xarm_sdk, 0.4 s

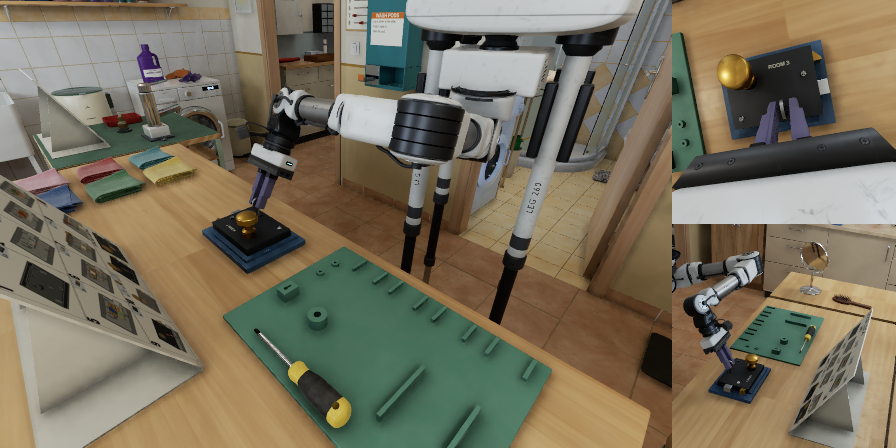R 587 -363 78, 50 -11 -86, -21 -98 1, 16. Base. Camera 1050 165 435, -70 -48 -52, -56 83 -1
arm.set_servo_cartesian([587.4, -363.3, 78.2, 179.5, -31.0, -11.6])
arm.set_gripper_position(122)
base.move(0.0, 0.0, 0.0)

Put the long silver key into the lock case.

arm.set_servo_cartesian([585.6, -360.4, 122.4, 179.5, -31.1, -11.5])
